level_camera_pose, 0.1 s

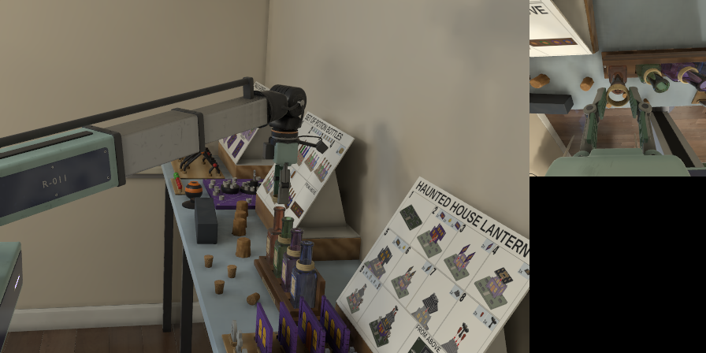R 62 433 1530, 0 100 0, 21 0 -98, 37. Base. Camera 1429, 1 25 97, 100 -5 0
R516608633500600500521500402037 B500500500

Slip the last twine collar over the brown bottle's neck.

R516613633500600500521500402033
